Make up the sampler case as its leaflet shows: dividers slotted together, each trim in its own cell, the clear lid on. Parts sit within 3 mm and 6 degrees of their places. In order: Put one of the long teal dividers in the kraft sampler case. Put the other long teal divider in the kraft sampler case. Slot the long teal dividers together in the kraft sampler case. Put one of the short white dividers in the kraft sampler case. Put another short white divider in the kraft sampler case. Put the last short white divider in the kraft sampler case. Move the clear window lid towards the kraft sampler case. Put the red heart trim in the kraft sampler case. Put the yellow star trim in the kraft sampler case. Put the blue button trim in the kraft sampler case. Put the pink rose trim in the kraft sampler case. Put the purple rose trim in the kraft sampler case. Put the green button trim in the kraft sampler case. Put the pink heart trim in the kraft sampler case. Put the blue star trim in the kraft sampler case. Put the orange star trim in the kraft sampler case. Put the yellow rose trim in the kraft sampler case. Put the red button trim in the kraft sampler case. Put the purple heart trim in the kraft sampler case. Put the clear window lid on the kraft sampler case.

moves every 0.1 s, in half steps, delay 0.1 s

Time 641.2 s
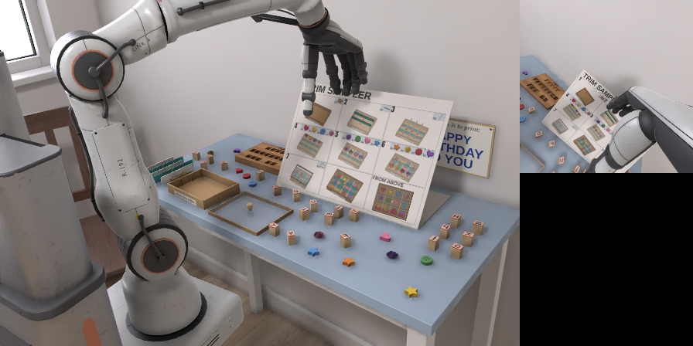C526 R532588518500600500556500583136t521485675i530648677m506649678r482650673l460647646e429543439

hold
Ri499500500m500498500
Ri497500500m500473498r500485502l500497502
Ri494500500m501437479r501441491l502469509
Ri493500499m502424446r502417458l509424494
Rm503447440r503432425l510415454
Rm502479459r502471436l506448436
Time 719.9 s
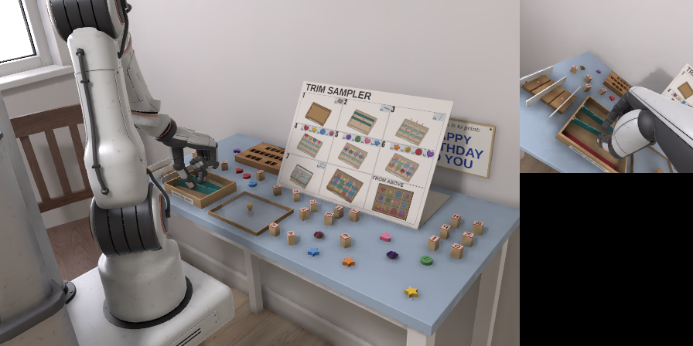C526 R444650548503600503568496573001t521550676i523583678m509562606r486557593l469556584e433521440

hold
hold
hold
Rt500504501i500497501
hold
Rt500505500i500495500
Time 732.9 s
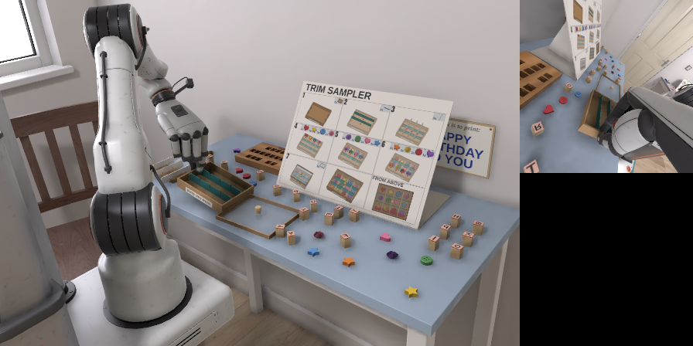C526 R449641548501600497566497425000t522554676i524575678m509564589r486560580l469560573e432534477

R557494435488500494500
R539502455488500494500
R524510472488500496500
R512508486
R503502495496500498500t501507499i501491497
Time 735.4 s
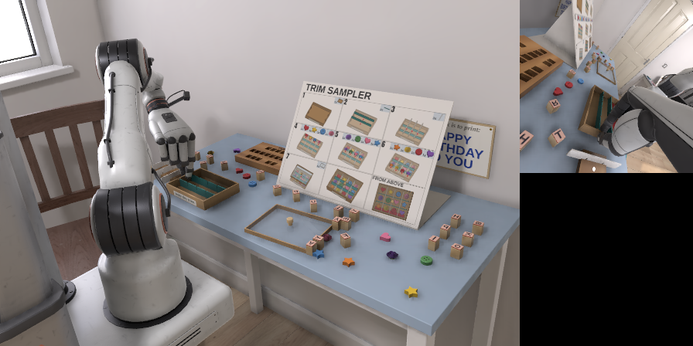C526 R434650563502599485555487418000t522554676i524575678m509564589r485561580l469559572e424557501

R501502498t501503499i500496499m500499503r500499502l501500502
Rm500499504r500498503l501499503
Rr500499503l501499503
Rt501504499i501494498
Rt501505499i501493498
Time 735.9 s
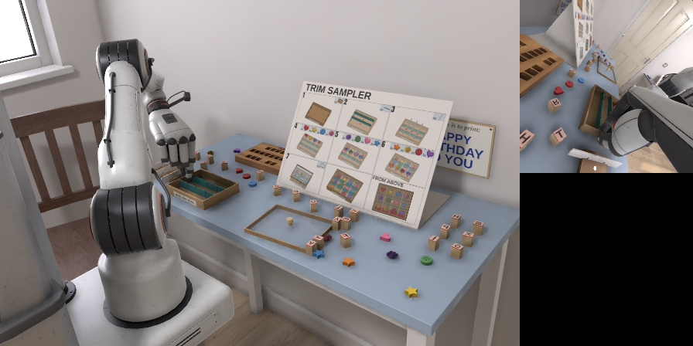C526 R434650563502599486556487418000t522554676i523575678m509563593r486560583l469558575e424557500

Ri501495498m500500499r500500499l500500499
Rt500501500i500498500m500500499
R499498497t500499500i500501500m500500501r500500499l501500500
Rt500498500i500501500m500500501r500500501l500500501
Rt500498500i500502500
Rt500497500i499503500
Rt500497500i499504500
Rt500499500i499505500m500499504r500499503l501499503
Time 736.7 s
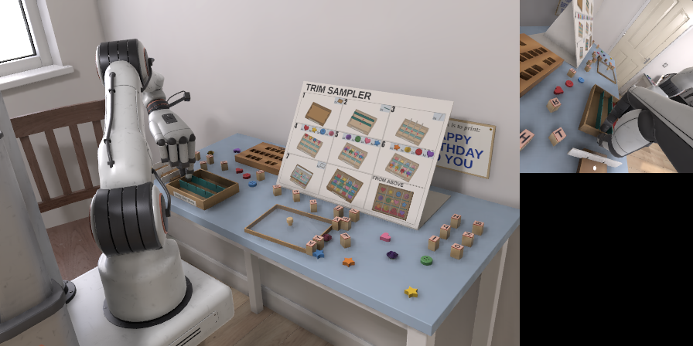C526 R434650563502599486556487418000t521550677i523578678m509563594r486560583l469558575e424557500

Rm500498506l501498505
Rm500498506l501499505
Ri500502500m500498505r500500503l501499505
Rm500500503
R500498496m499500503r500500503
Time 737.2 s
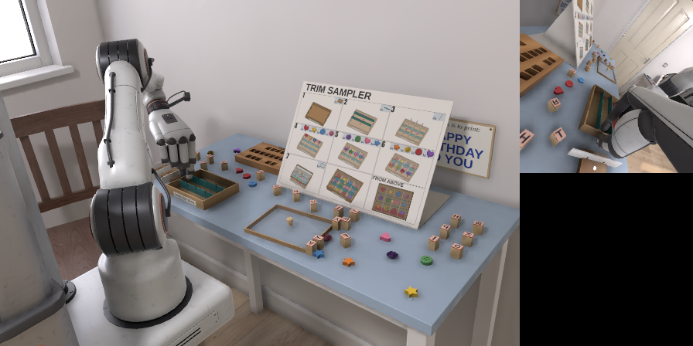C526 R434650563502599486556487418000t521550677i523583678m509561602r486559588l469556582e424557500

R498498495m499501503r500500503l501500502
R497496494r500500503
R497490494r500499502
R498482495r500499502
R499472497
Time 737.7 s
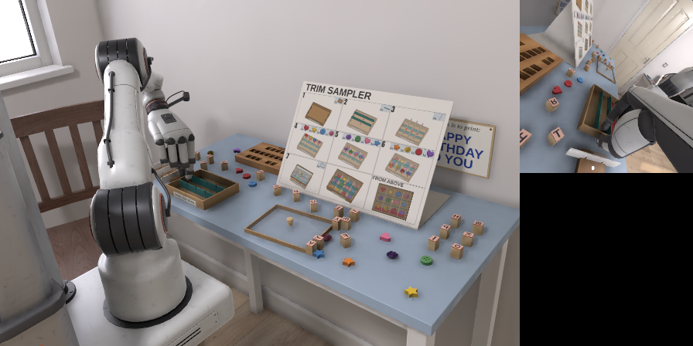C526 R433649563502599486556487418001t521550677i523583678m509562605r486558592l470555585e424555499

R498468499r500499501
R493470505506498501500
R485480515512494502500
R475488530514488503500
R466498539514484503500
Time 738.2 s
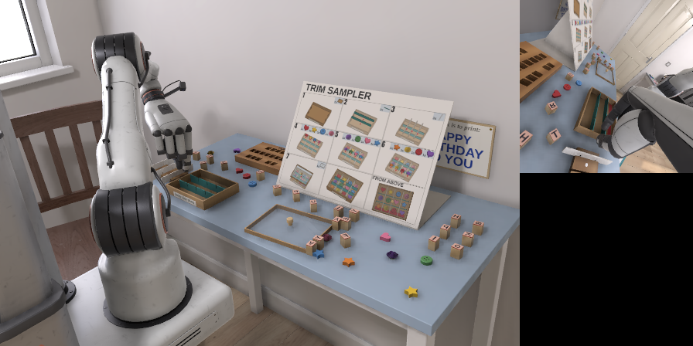C526 R431643566502600492558493419001t521550677i523583678m509562605r486557593l470555585e423552497

R471506534512486502500
R480510521508492502500
R493508510504496502500
hold
hold
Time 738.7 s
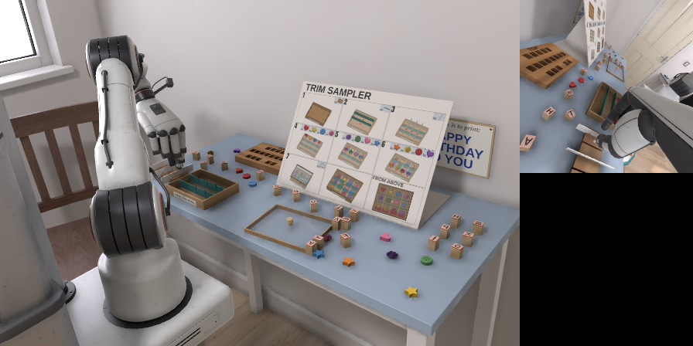C526 R425645573500600499566499424001t521550677i523583678m509562605r486557593l470555585e420554498

hold
R500506496502498501500
R501516494
R501520494502498501500
R502518496
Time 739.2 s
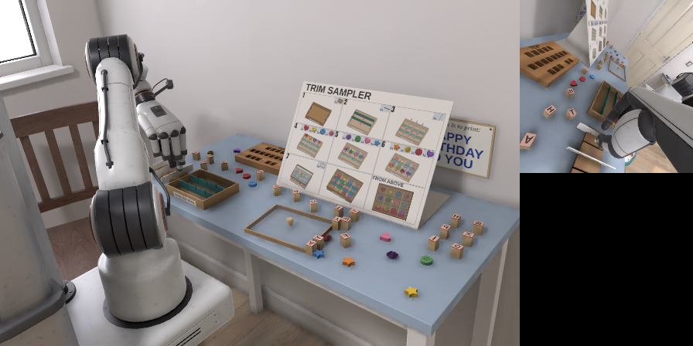C526 R425647572500600500566500425001t521550677i523583678m509562605r486557593l470555585e421554497

R501512498
R501508498
hold
hold
hold
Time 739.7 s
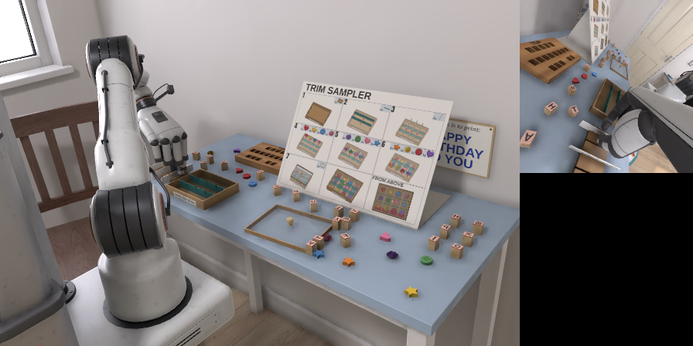C526 R426650572500600500567500425001t521550677i523583678m509562605r486557593l470555585e420554498

Rt500505500i500495500
hold
Rt500505500i500495500
Rt500504500i501495500
Rt500504500i501495500
Rt500501500i500498500
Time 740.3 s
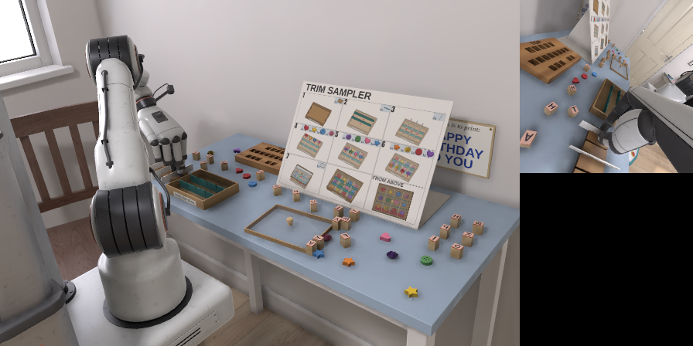C526 R426650572500600500567500425000t521556677i523577679m508562605r486557593l470555585e420554498

Rt500504498i500496498m500500499r500500499l500500499
Rt501508497i501492497m500500496r500500496l500500496
R501496498t501510496i502491496m501500495r500500496l501500496
R501490498t501509497m501500495r500500496l501501496
R501482498i502491497m500500496r500500496l501501496
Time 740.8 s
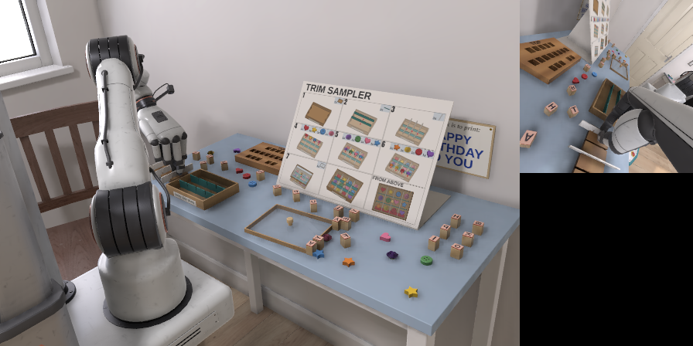C526 R426649573500600500567500425000t522557676i524575678m509562600r486557589l470556580e421554497

R501474498m500500496r500500496
R499466497m500500496r500501496l500501497
R500464496m500500496r500501496l500501497
R509472487m500500496r499501496l500501497
R521484477498500499500m500500496r499501497l500501497
